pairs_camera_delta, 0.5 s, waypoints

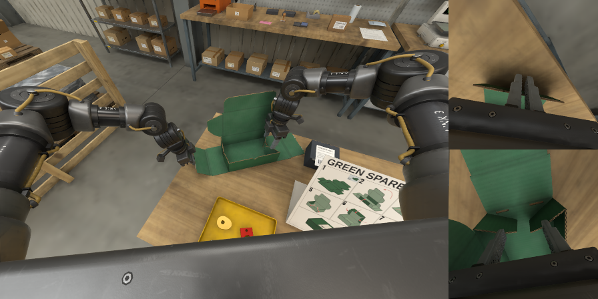R 210 -42 725, -6 59 81, 24 79 -56, 64. L -139 53 715, 27 49 83, -27 -79 55, 7. Base. Head -5 55. Camera 648, 0 -58 -82

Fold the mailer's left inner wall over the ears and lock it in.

R: position x=+1 y=+9 z=+14 rotation rx=-0.3 ry=-0.6 rz=+0.4 grip=-2 | L: position x=+42 y=-19 z=-8 rotation rx=+5.8 ry=+10.8 rz=+2.9 grip=+35 | base forward=+0 left=+0 turn_left=-0.2 | head pan=+0.1 tilt=+0.0
